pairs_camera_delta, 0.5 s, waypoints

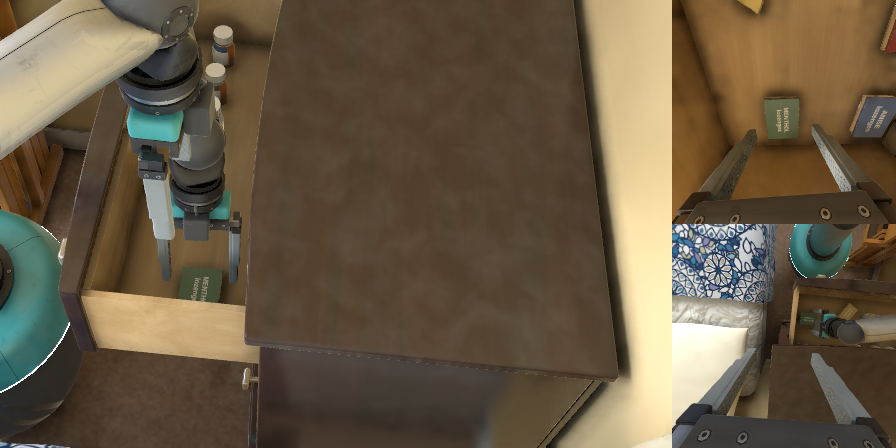R -153 -35 804, -9 55 83, 7 -83 56, 80. L -189 67 1196, -9 73 67, 100 4 8, 80. Camera 1112, 9 -55 -83

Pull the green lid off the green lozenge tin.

R: position x=+0 y=+0 z=+0 | L: position x=+2 y=+8 z=-6 rotation rx=-1.7 ry=+2.1 rz=+2.2
